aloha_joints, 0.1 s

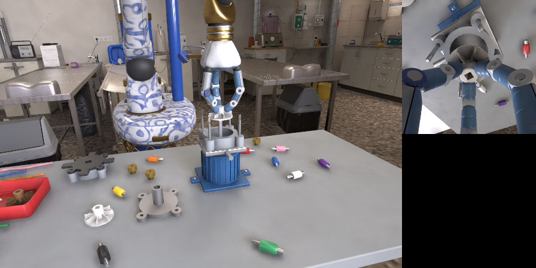R joints 5 29 36 88 -18 69 -84, 513 173 999, 0 0 -100, -48 88 0, 17, tips 0 -17 146, 14 8 146, -14 8 146. Torso joints 495. Base. Camera 1085 -8 1160, -91 21 -36, 23 97 -3
[0.089, 0.502, 0.636, 1.543, -0.310, 1.203, -1.475, 0.12, 0.000, -0.017, 0.146, 0.014, 0.008, 0.146, -0.014, 0.008, 0.146, 0.495, 0.000, 0.000, 0.000]

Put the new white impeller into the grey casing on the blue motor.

[0.081, 0.507, 0.631, 1.545, -0.320, 1.202, -1.467, 0.01, 0.000, -0.010, 0.143, 0.005, 0.002, 0.141, -0.006, 0.004, 0.142, 0.495, 0.000, 0.000, 0.000]
